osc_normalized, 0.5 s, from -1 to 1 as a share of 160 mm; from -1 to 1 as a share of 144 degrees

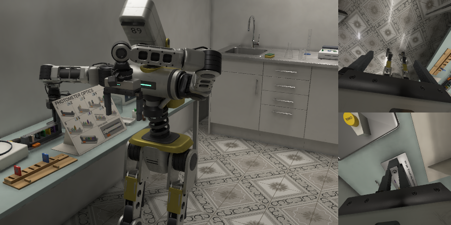R -79 -687 892, 0 0 -100, 23 97 0, 19. L 449 126 1216, 0 0 -100, 0 -100 0, 110. Base. Camera 1479 832 1639, -84 -44 -32, -46 89 0

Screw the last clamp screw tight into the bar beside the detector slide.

[0.000, 0.000, 0.000, 0.001, 0.000, -0.332, 0.99, 0.000, 0.000, 0.000, 0.000, 0.000, 0.000, -1.00, 0.000, 0.000, 0.000]
